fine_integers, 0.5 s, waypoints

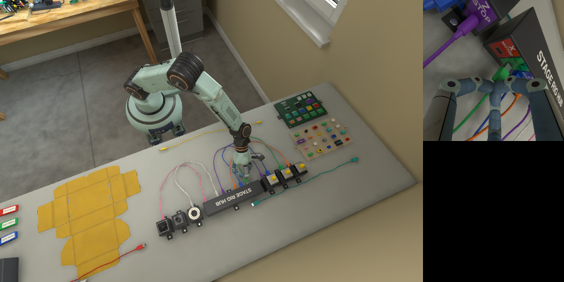R 523 306 33, 61 -14 -78, 22 -91 34, 0, tips 0 -7 133, 6 4 131, -6 7 134. Base. Camera 742 89 1019, -42 13 -90, 38 92 -4
52320,30583,3317,27025,4725,8887,0,0,-744,13294,606,368,13079,-638,691,13384,0,0,0

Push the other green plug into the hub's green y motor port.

53206,30599,3352,27018,4725,8904,559,0,804,12091,-1001,-586,11625,1252,-768,11432,2,-8,-1
